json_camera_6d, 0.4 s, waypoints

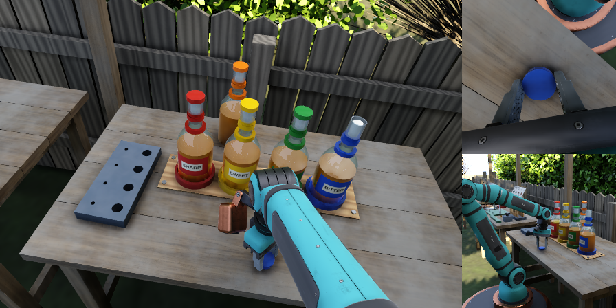R 83 245 715, 1 79 62, -73 42 -53, 43. Camera 691, 9 -72 -69
{"arm": {"position": [0.083, 0.245, 0.715], "rotation": [0.679, 0.448, -0.581, -0.734, 0.421, -0.533], "gripper": 0.043}}

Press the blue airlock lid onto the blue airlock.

{"arm": {"position": [0.162, 0.102, 0.681], "rotation": [0.680, 0.448, -0.581, -0.734, 0.422, -0.533], "gripper": 0.031}}
